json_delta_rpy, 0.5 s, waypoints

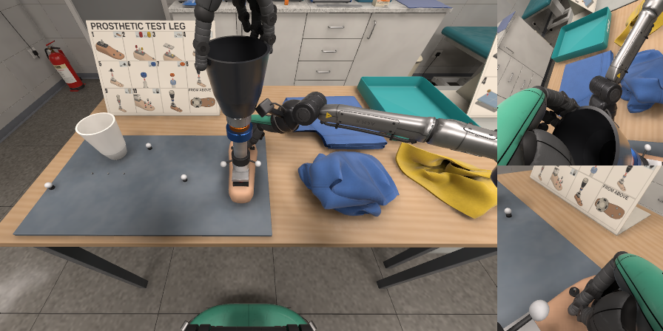R 542 18 860, -22 42 -88, 87 49 2, 0, tips 9 51 121, 18 48 125, 6 44 74, -10 41 66, -22 39 59. L 449 17 1151, -1 1 -100, -55 83 1, 92, tips 16 8 124, 21 -98 125, 4 -98 125, -13 -94 122, -28 -93 108. Base. Head 0 42. Camera 145 0 1266, 64 0 -77, 0 -100 0

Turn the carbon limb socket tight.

{"right": {"position": {"x": -0.1, "y": -2.2, "z": -14.0}, "rotation": {"roll": -0.9, "pitch": 0.8, "yaw": 0.0}, "thumb": {"thumb_x": 5.5, "thumb_y": -8.5, "thumb_z": 3.7}, "index": {"index_x": -0.9, "index_y": 2.2, "index_z": 1.0}, "middle": {"middle_x": 0.0, "middle_y": -0.1, "middle_z": 0.3}, "ring": {"ring_x": 0.0, "ring_y": -0.1, "ring_z": -0.8}, "little": {"little_x": 0.4, "little_y": 0.1, "little_z": -0.6}}, "left": {"position": {"x": 2.5, "y": 0.2, "z": -0.9}, "rotation": {"roll": -0.6, "pitch": -0.1, "yaw": -49.8}, "grip": 0.96, "thumb": {"thumb_x": -1.1, "thumb_y": 1.3, "thumb_z": -0.2}, "index": {"index_x": 0.2, "index_y": -0.1, "index_z": 0.6}, "middle": {"middle_x": 0.0, "middle_y": -1.0, "middle_z": 0.0}, "ring": {"ring_x": 0.1, "ring_y": 0.1, "ring_z": 0.1}, "little": {"little_x": 0.0, "little_y": -0.1, "little_z": 0.5}}, "base": {"forward": 0.3, "left": -0.2, "turn_left": 0.0}}
